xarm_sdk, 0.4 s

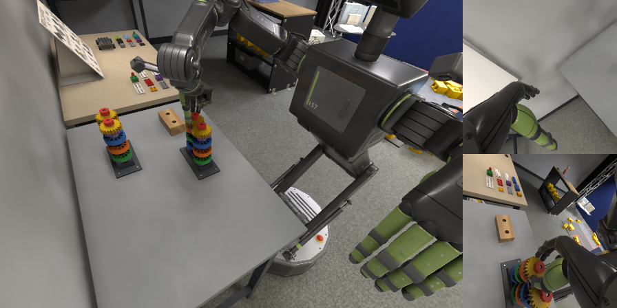R 457 -192 180, 0 1 -100, -69 -72 -1, 38, tips 15 20 125, 24 73 126, 6 73 125, -10 40 66, -22 39 60. L 418 326 309, 0 0 -100, -100 0 0, 96, tips 15 12 123, 21 -106 124, 4 -106 125, -13 -107 122, -28 -104 102. Base. Camera 669 310 565, -42 -57 -71, -84 53 7
right.set_servo_cartesian([456.8, -191.6, 179.7, -179.5, 0.2, -43.9])
right.set_gripper_position(339)
right.move_thumb(14.9, 20.1, 124.7)
right.move_index(23.7, 73.5, 125.6)
right.move_middle(6.4, 73.3, 125.1)
right.move_ring(-10.0, 40.1, 66.2)
right.move_little(-21.6, 38.8, 59.6)
left.set_servo_cartesian([417.5, 326.3, 308.7, 179.8, -0.2, -90.1])
left.set_gripper_position(850)
left.move_thumb(15.1, 12.0, 123.1)
left.move_index(21.1, -105.6, 124.2)
left.move_middle(4.0, -106.2, 125.3)
left.move_ring(-12.5, -106.9, 121.5)
left.move_little(-28.1, -104.4, 102.2)
base.move(0.0, 0.0, 0.0)

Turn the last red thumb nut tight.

right.set_servo_cartesian([456.9, -188.6, 179.9, -179.5, -0.5, 3.6])
right.set_gripper_position(343)
right.move_thumb(15.0, 19.8, 124.7)
right.move_index(23.6, 73.6, 125.6)
right.move_middle(6.4, 73.5, 125.1)
right.move_ring(-10.0, 40.2, 65.8)
right.move_little(-21.0, 39.5, 58.8)
left.set_servo_cartesian([417.1, 326.6, 308.8, 179.8, -0.2, -90.0])
base.move(-0.1, -0.2, 0.0)
